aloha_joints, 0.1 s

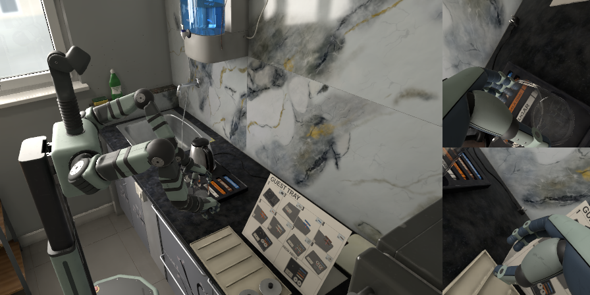R joints 123 28 -4 118 -30 32 -58, 505 -229 950, 23 8 -97, 91 34 25, 32, tips 13 17 105, 20 62 106, 5 61 105, -8 34 55. L joints 116 -10 37 95 38 16 10, 535 -2 945, 1 1 -100, -100 5 0, 74, tips 14 6 105, 18 -80 106, 3 -81 106, -11 -78 102. Torso joints 821. Base. Camera 162 -1299 1928, 30 81 -50, 93 -36 -3
[2.016, -0.168, 0.639, 1.652, 0.660, 0.274, 0.172, 0.92, 0.014, 0.006, 0.105, 0.018, -0.080, 0.106, 0.003, -0.081, 0.106, -0.011, -0.078, 0.102, 2.143, 0.487, -0.065, 2.056, -0.524, 0.554, -1.020, 0.40, 0.013, 0.017, 0.105, 0.020, 0.062, 0.106, 0.005, 0.061, 0.105, -0.008, 0.034, 0.055, 0.821, 0.000, 0.000, 0.000]

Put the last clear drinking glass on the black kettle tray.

[2.009, -0.169, 0.634, 1.653, 0.652, 0.284, 0.166, 0.73, 0.013, -0.010, 0.107, 0.017, -0.068, 0.106, 0.003, -0.075, 0.106, -0.010, -0.076, 0.102, 2.144, 0.488, -0.066, 2.058, -0.526, 0.555, -1.023, 0.40, 0.013, 0.017, 0.105, 0.020, 0.062, 0.106, 0.005, 0.061, 0.106, -0.009, 0.034, 0.056, 0.821, 0.000, 0.000, 0.000]
